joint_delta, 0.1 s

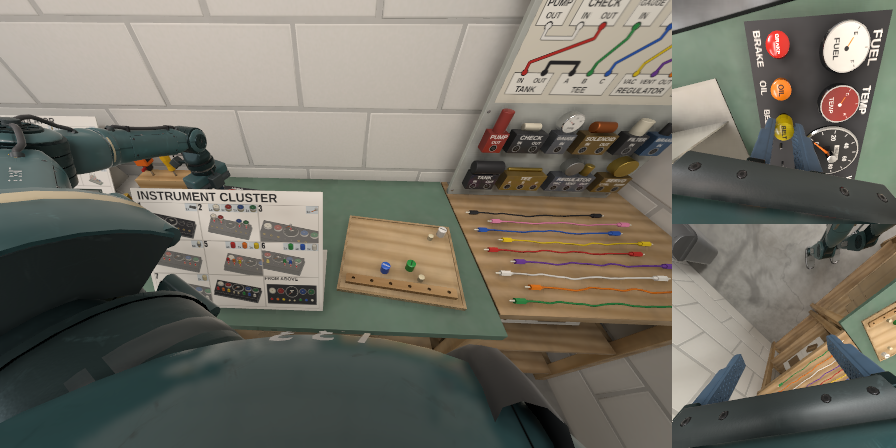R joints 18 120 -1 99 122 -102 8, 313 -475 445, 0 0 -100, 0 100 0, 110. L joints 83 81 -108 65 100 -67 -104, 377 634 93, 0 0 -100, 100 5 0, 23. Torso joints 502. Base. Head 31 47. Camera 98 41 579, 58 35 -73, 52 -86 0

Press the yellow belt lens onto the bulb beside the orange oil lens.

L480490496488512521494477 B500500500 E499500
